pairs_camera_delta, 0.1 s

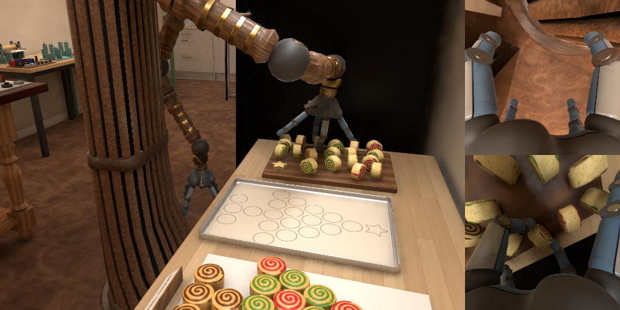R 319 -49 1472, -12 92 38, 3 -38 93, 49, tips 0 -34 179, 145 0 159, 0 35 179, -142 0 161. L -145 229 1871, 0 93 38, -63 29 -72, 195, tips 0 110 179, 110 0 179, 0 -110 179, -110 0 179. Base. Camera 1442, 0 -93 -38

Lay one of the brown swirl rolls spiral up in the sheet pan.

R: position x=+1 y=+0 z=+0 grip=-16 thumb thumb_x=+0 thumb_y=+3 thumb_z=-1 index index_x=-3 index_y=+0 index_z=+2 middle middle_x=+0 middle_y=-5 middle_z=-2 ring ring_x=+1 ring_y=+0 ring_z=+0 | base forward=+0 left=+0 turn_left=+0.0
